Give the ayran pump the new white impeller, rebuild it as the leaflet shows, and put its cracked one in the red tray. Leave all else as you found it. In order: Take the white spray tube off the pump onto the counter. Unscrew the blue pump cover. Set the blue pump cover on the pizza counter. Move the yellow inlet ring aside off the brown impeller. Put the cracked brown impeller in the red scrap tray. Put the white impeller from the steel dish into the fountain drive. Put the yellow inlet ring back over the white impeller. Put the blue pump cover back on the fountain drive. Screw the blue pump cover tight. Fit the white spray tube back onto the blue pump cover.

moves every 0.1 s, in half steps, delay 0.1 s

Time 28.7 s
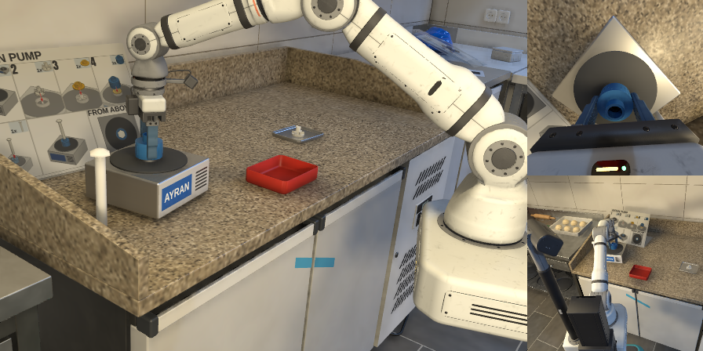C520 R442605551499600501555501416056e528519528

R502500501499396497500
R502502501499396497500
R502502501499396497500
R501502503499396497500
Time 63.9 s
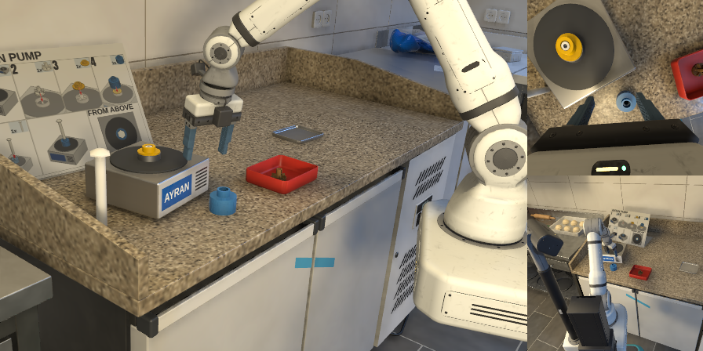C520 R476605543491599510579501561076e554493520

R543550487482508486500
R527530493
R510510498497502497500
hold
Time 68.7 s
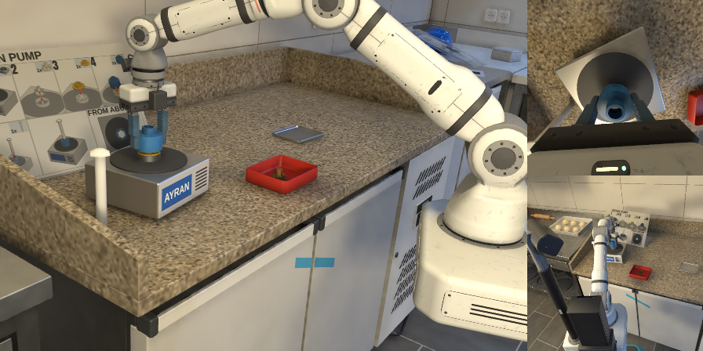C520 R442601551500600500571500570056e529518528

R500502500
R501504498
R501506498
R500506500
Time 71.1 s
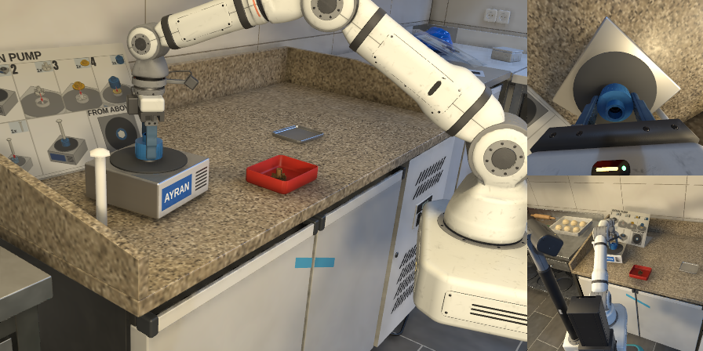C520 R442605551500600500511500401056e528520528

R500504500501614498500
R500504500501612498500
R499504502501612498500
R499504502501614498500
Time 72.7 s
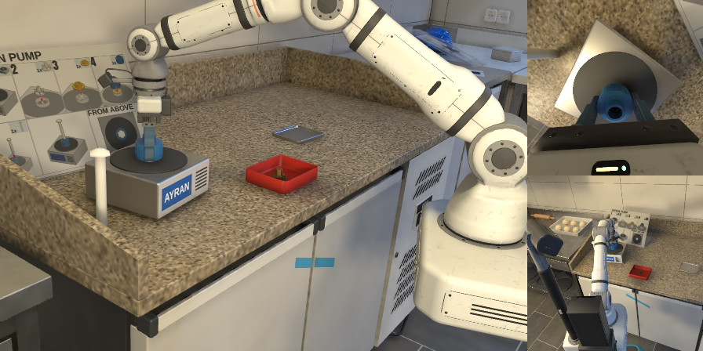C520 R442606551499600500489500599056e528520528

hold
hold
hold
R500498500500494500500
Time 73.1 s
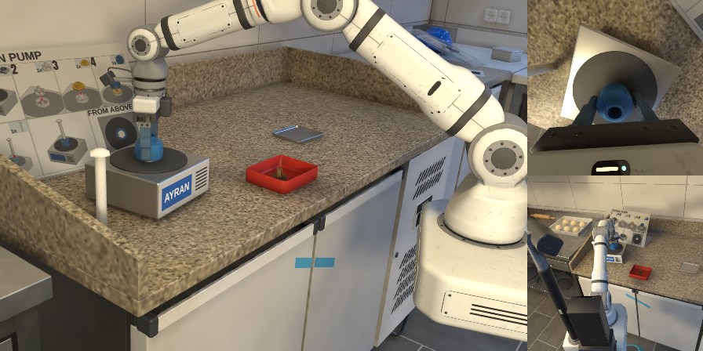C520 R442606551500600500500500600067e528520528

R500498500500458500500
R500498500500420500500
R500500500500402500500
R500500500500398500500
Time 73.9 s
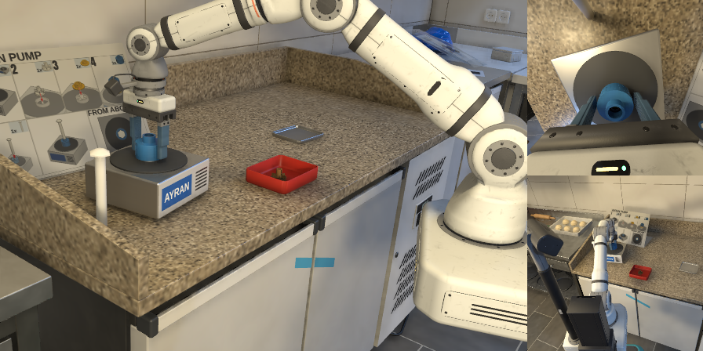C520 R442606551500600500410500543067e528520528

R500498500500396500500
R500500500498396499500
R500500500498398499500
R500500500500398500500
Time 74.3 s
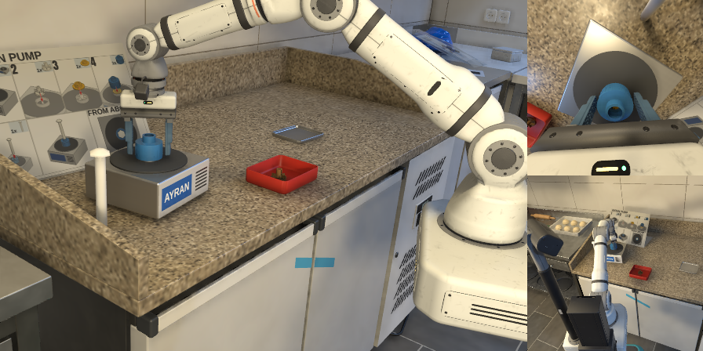C520 R442606551500600500405500470067e528520528

R500500500499396502500
R500500500500396500500
R502498501500398500500
R501498498498398499500
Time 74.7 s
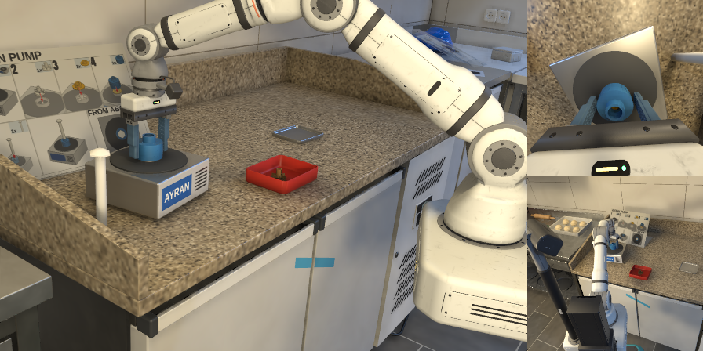C520 R442606551500600500451500413067e528520528

R500498500498398499500
R500500500500396500500
R502500501500396500500
R502500501500404500500
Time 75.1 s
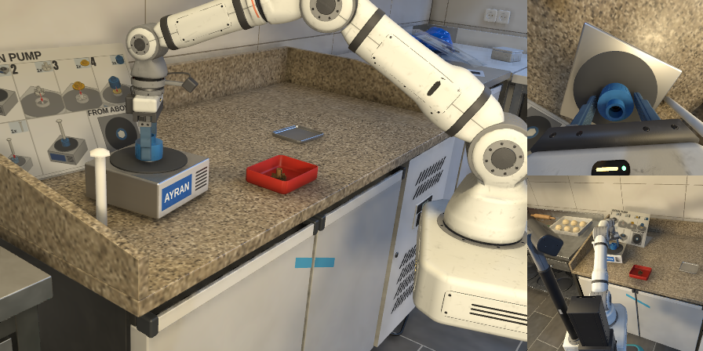C520 R442606551500600500514500401067e528520528

R500500500500440500500
R500500500500476500500
hold
R500498500500500500460
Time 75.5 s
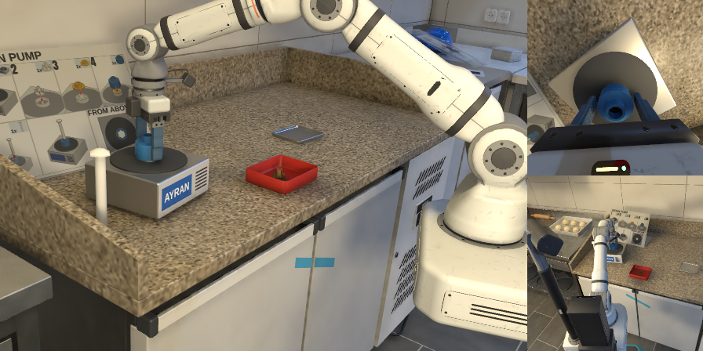C520 R442606551500600500557500418067e528520528

R500500500500502500460
R500500500500502500460
R500500500500500500460
R500500500500500500490
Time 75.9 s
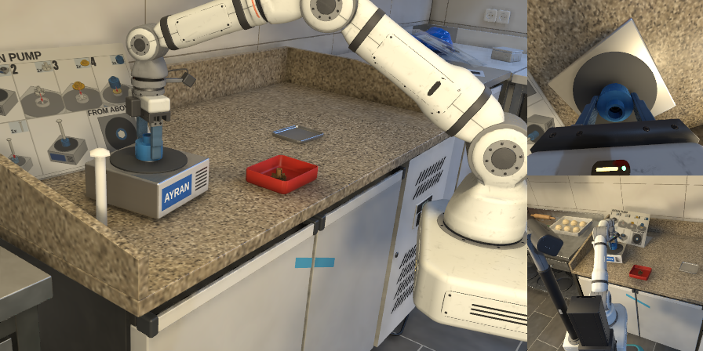C520 R442606551500600500557500418056e528520528

R500500500500500500490
R500500500500500500490
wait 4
R500500500500542500500
R500500500500584500500
R500500500502602501500
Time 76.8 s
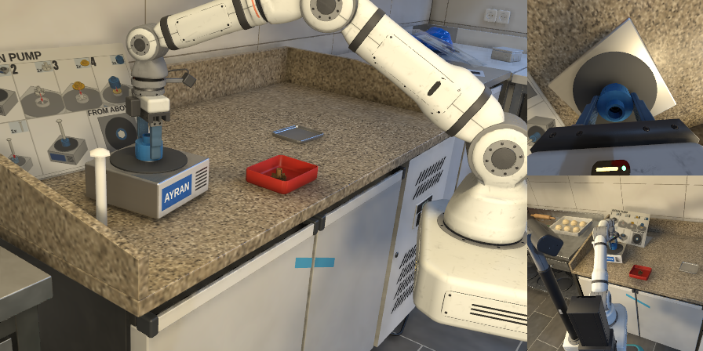C520 R442606551500600500548500412056e528520528

R500500500502602501500
R500500500502602501500
R500500500502602501500
R499500502503604499500
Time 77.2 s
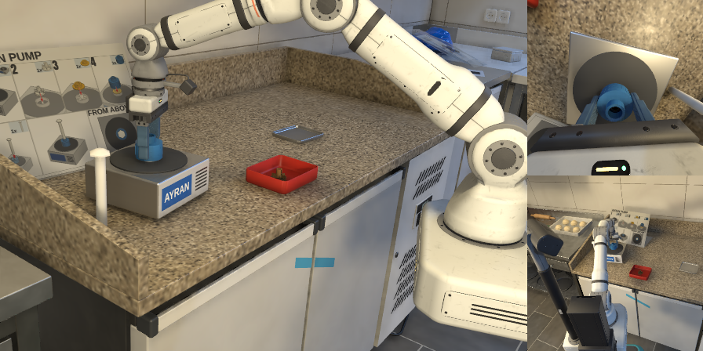C520 R442606551500600499467499406056e528520528

R499500502503604499500
R499500502503604499500
R499500502503602499500
R499500502503602499500
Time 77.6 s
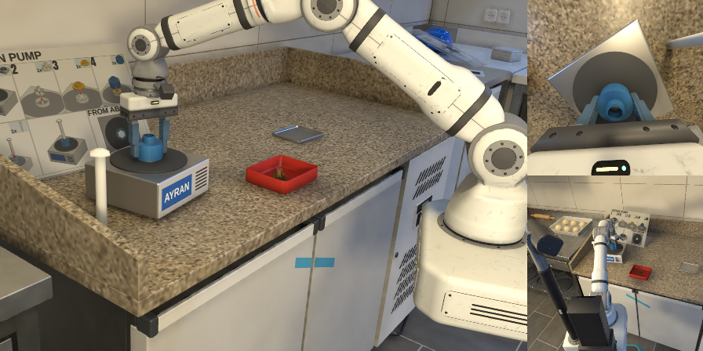C520 R442606551499600499411499454056e528520528

R501500503501604498500
R501500503501604498500
R502500501501602498500
R502500501501602498500
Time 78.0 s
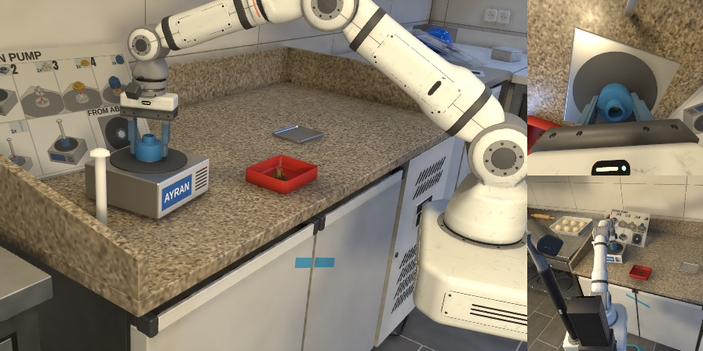C520 R442606551499600499404499526056e528519528

R502500501501604498500
R502500501501604498500
R502500501501602498500
R502500501499602497500
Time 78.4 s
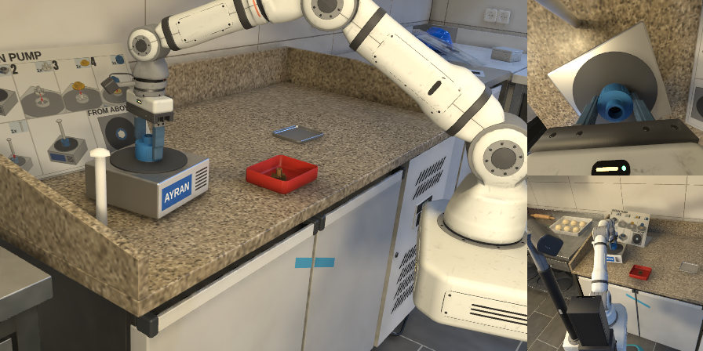C520 R442606551499600500447499585056e528519528

R502500501499596497511
R502500501499562497500
R502500501499524497500
hold
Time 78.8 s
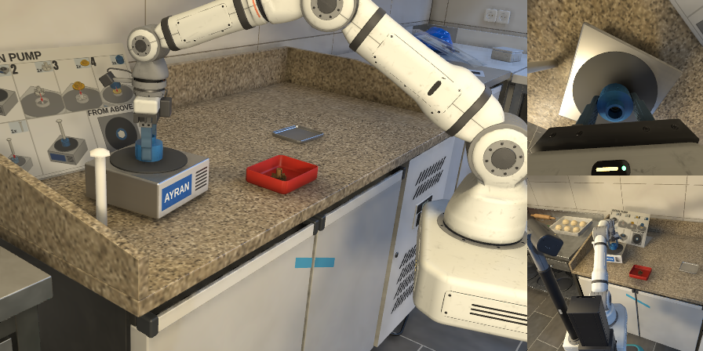C520 R442606551499600500500500600061e528520528

hold
R500500500500500500500
R500500500500492500500
R500498500500454500500
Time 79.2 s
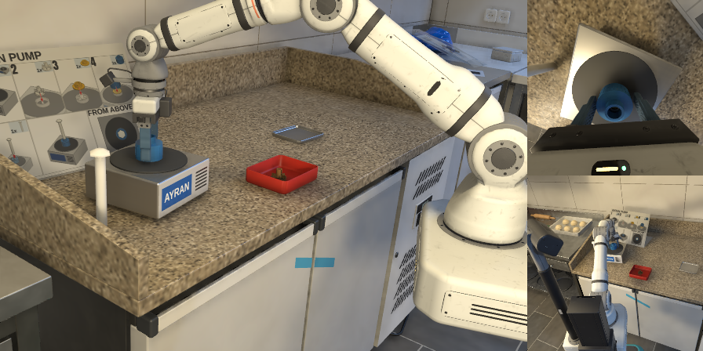C520 R442606551500600500498500600067e528520528

R500498500500412500500
R500498500500392500500
R501500498498388499500
R501500498498386499500
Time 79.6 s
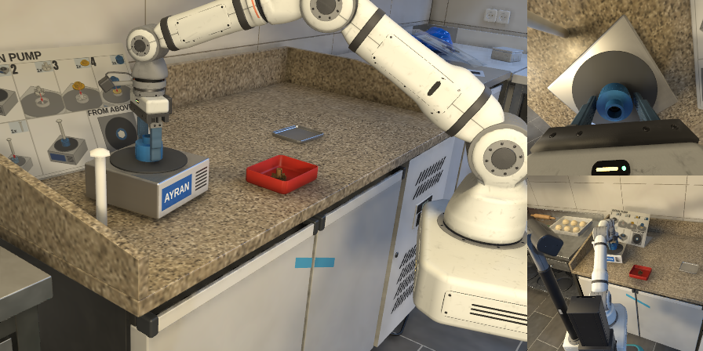C520 R442606551500600500434500575067e528520528

R500500500499386502500
R500500500499386502500
R500498500500388500500
R500500500498388499500
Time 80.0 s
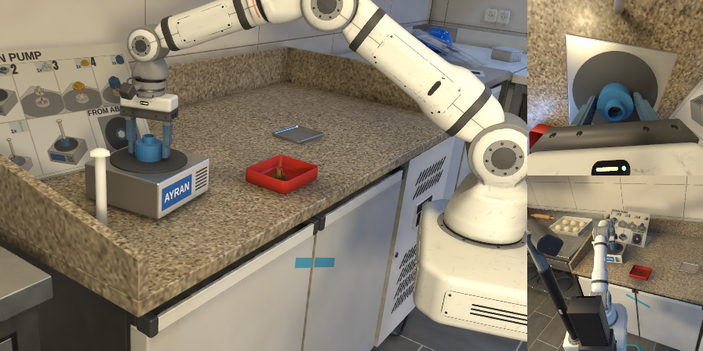C520 R442606551500600500400500502067e528520528

R500500500498386499500
R502500501500386500500
R500498500500386500500
R500498500500386500500
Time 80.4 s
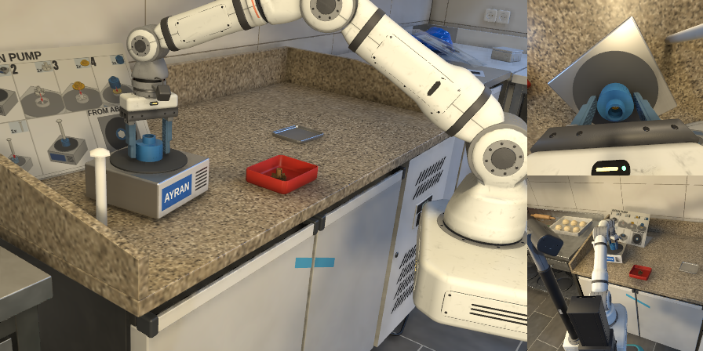C520 R442606551500600500431500428067e528520528

R500500500500388500500
R500500500500388500500
R501500498500386500500
R500500500498386499500
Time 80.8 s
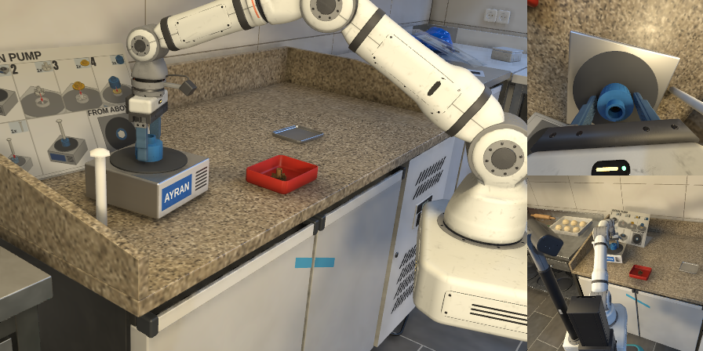C520 R442606551500600500506500400067e528520528

R502498501498386499500
R502498501500386500500
R500500500500388500500
R500500500500388500500
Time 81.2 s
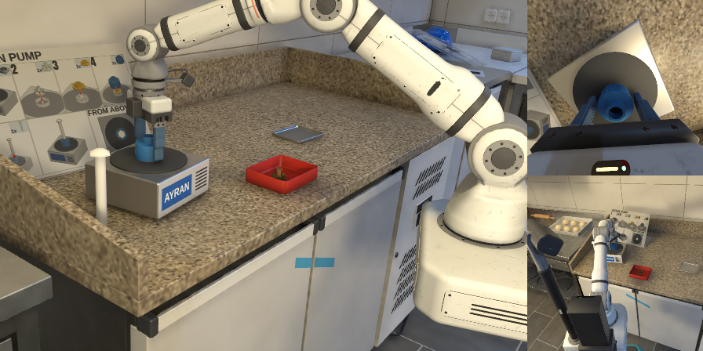C520 R442606551500600500577500436067e528520528

R500500500500394500500
R501498498499432502500
R501498498499474502500
R500500500500496500500
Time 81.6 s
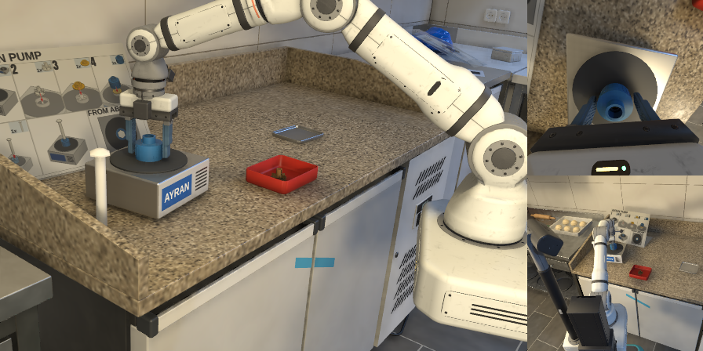C520 R442606551500600500598500482067e528520528

R500500500500500500460
R500500500500500500460
R502498501500500500460
R502500501500500500460
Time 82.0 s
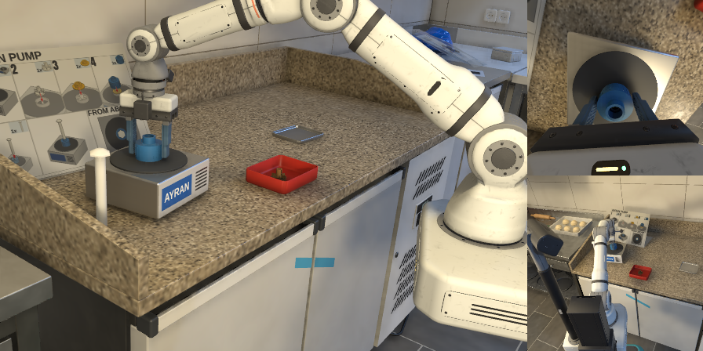C520 R442606551500600500598500482057e528520528

R500500500500500500490
R500500500500500500490
R500500500500500500490
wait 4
R500500500500546500500
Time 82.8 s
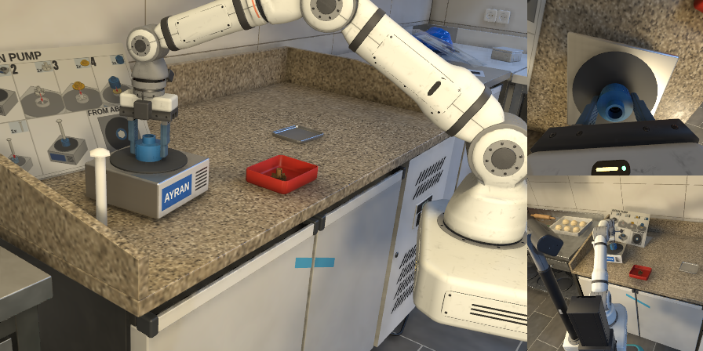C520 R442606551500600500598500482056e528520528

R500500500500592500500
R500500500500612500500
R500500500500614500500
R500500500501614498500
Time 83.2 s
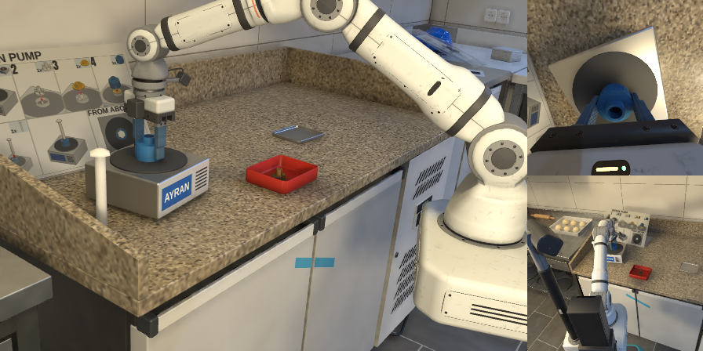C520 R442606551500600500561500421056e528520528

R500500500501614498500
R500500500500612500500
R500500500501612498500
R500500500501614498500
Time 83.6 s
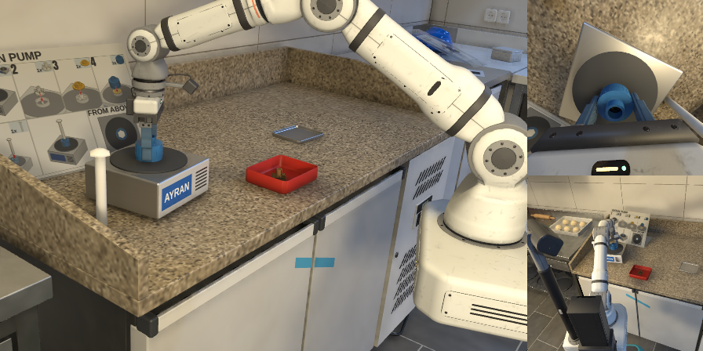C520 R442606551500600500484500401056e528520528

R500500500501614498500
R500500500501614498500
R500500500501614498500
R500500500501614498500
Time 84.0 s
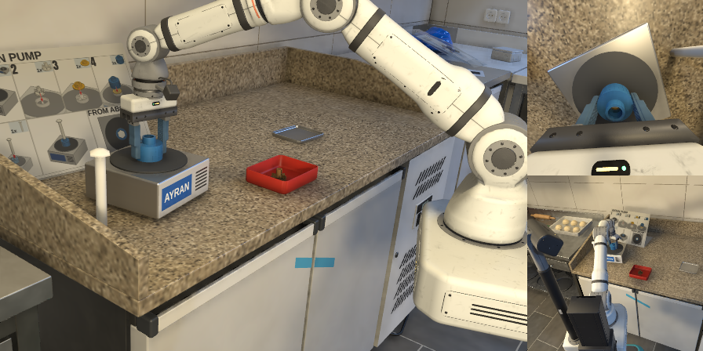C520 R442607551500600499423499436056e528520528

R499500502501612498500
R500500500501612498500
R502500501501610498500
R502500501501594498500
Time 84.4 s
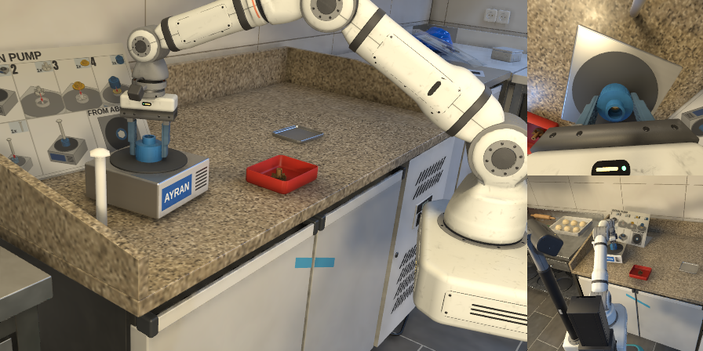C520 R442607551499600500402499522056e528520528

R502500501501574498500
R502500501501556498500
R502500501501546498500
R500500500501540498500
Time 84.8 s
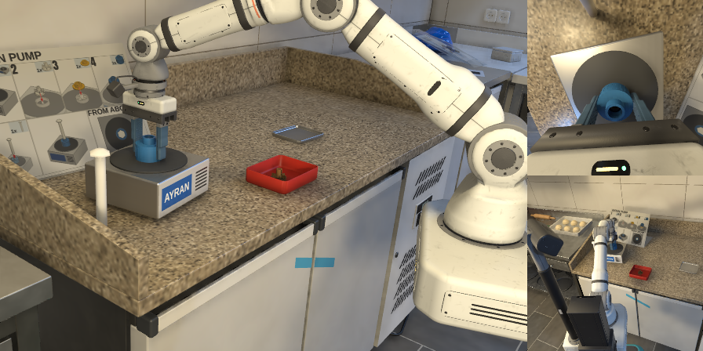C520 R442607551500600500419500559057e528520528

R500500500500534500500
R499500497500522500500
hold
hold
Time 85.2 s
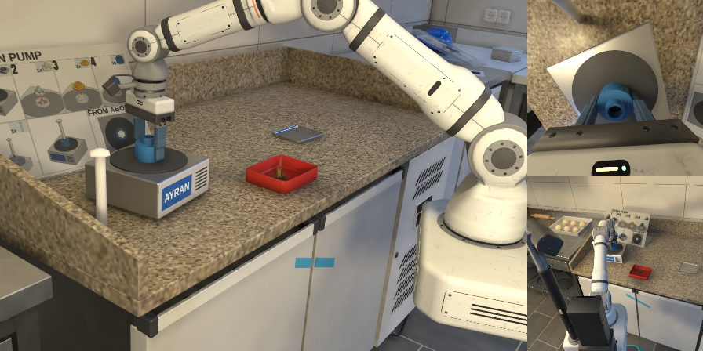C520 R443607551500600500428500569057e528520528

hold
R498500499498504499518
hold
hold
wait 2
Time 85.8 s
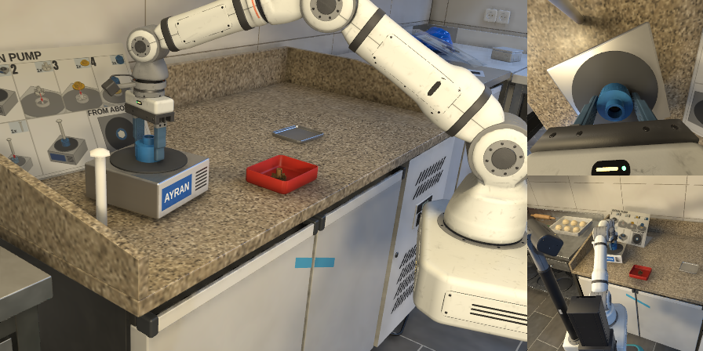C520 R442607551500600500429500570070e528520528

R502498501500502500500
hold
R500500500
hold
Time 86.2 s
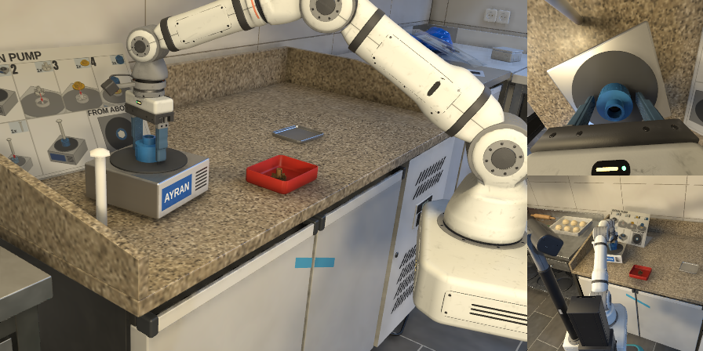C520 R442607551500600500429500571075e528520528

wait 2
R501472498
R501444498
R501424498
R502426496
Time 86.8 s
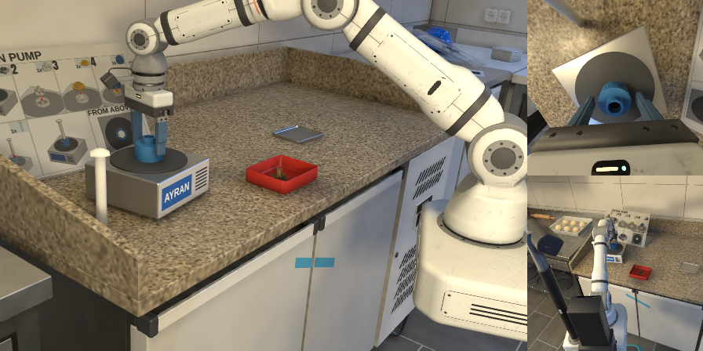C520 R442601551500600500429500571075e529518528

R500444491499500502500
R498466484496502505478
R497484472490508513500
R495494463486512522500
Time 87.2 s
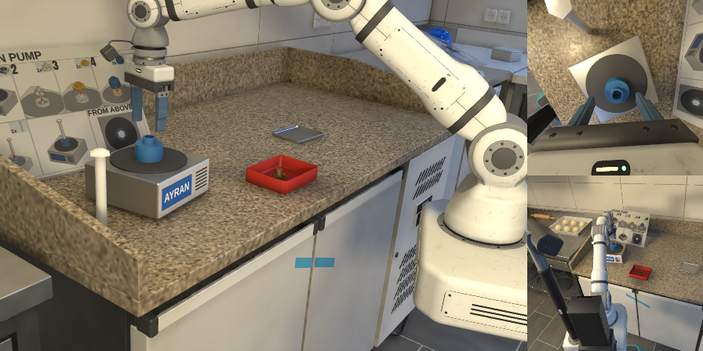C520 R442589548497600498430500572071e533513526

R494500449484514526500
R494506440481514527500
R491510437481514529500
R493508442481514529500
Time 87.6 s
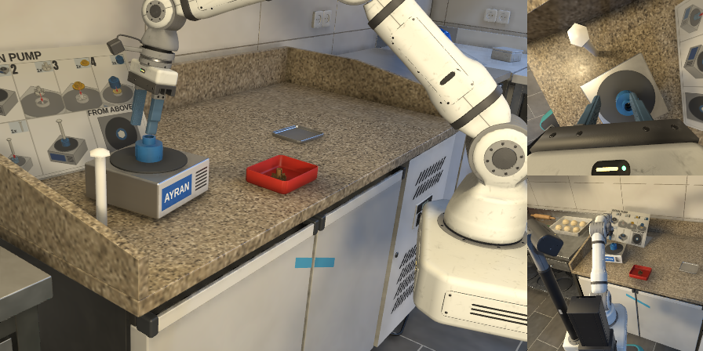C520 R441590537478597487438497579053e540504523

R494508445481514529500
R493510447481514529500
R493510451481514529500
R494508456481514529500
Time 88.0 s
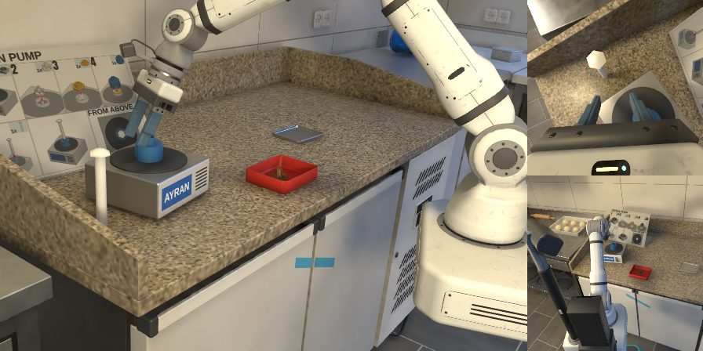C520 R439592526457587477447496585053e546498521

R494510460481514529500
R494510464481514527500
R495510472483512523500
R496508480487510518500
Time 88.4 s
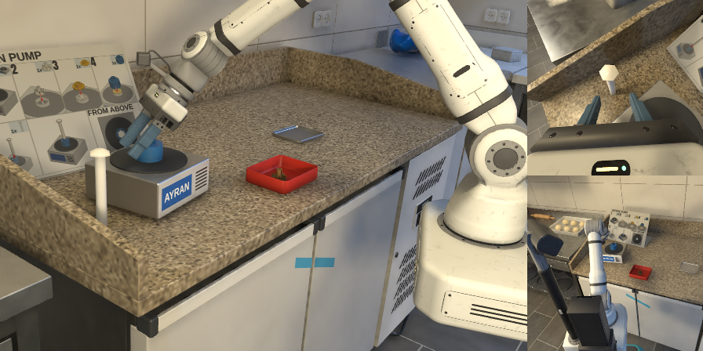C520 R438594518439574472457499590053e548497519

R496506489492506512500
hold
hold
R500498500
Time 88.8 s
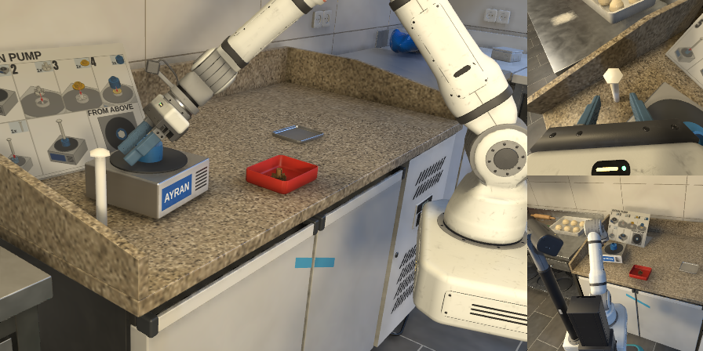C520 R437595516433568471460500592053e547497519

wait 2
R482516492
R463534484
R453548479
R454546480
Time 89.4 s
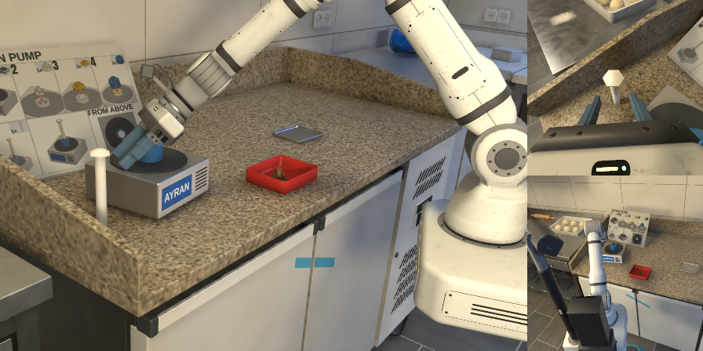C520 R432600514433568471460500592053e541502518

R463538484
R473528488
R485514493
R496502498
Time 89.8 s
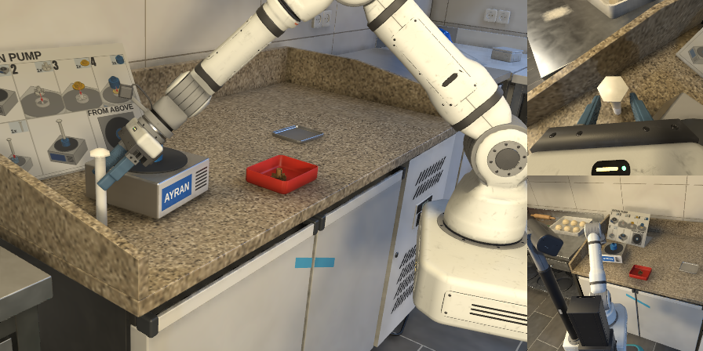C520 R425607511433568471460500592053e536508517

hold
hold
R500500500500500500491
R498500499500500500460
R498500499500500500460
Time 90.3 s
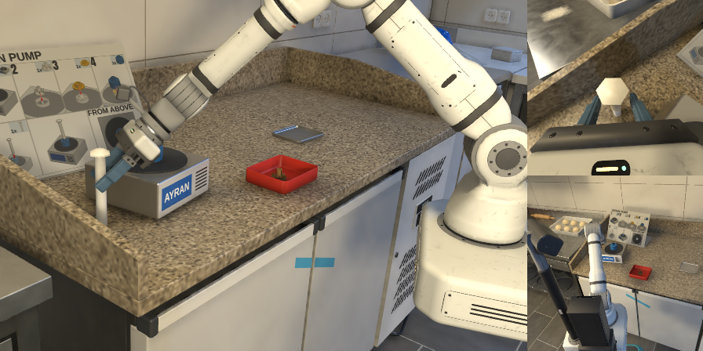C520 R425607510433568471460500592053e535508517

R498500499500500500460
R500498500500500500460
R500498500500500500466
hold
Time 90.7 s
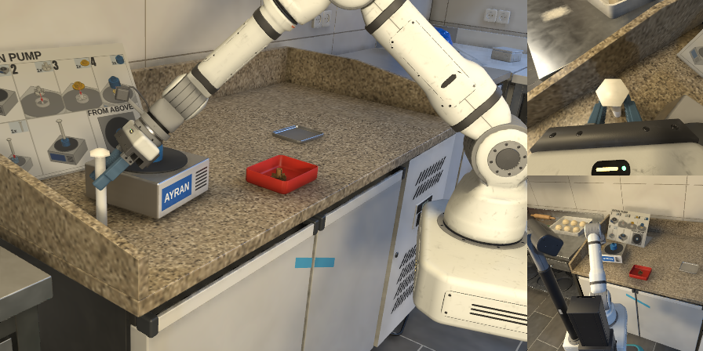C520 R425607510433568471460500592021e535508517

hold
hold
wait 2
R502474501
R503448503
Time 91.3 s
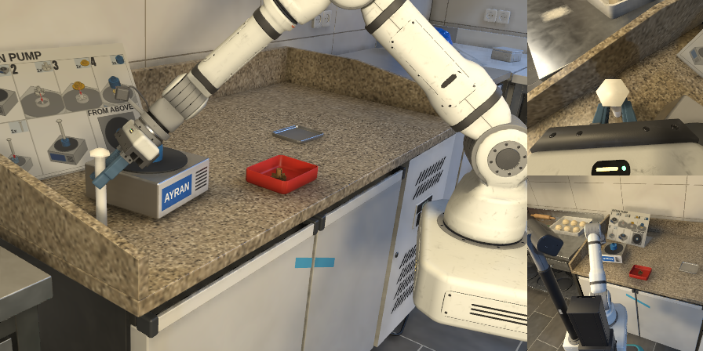C520 R425607510433568471460500592019e535508517

R505428513500504500500
R508424526500506500500
R514422541500508500500
R522420554500510500500
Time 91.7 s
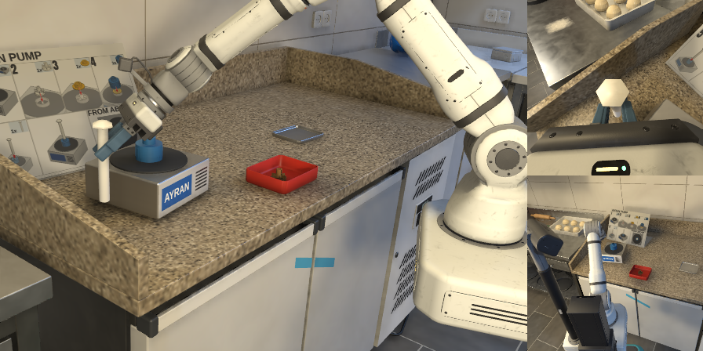C520 R426590515432568473464500593019e543500518

R524420563500512500500
R525424571501514498500
R529432577501514498500
R531440582500514500500
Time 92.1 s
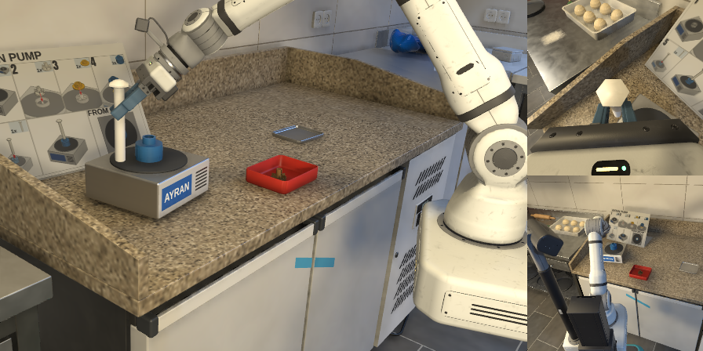C520 R432575530430568480473500596019e553493521

R531454586500516500500
R532468585500516500500
R526484569500512500500
R518496548500508500500
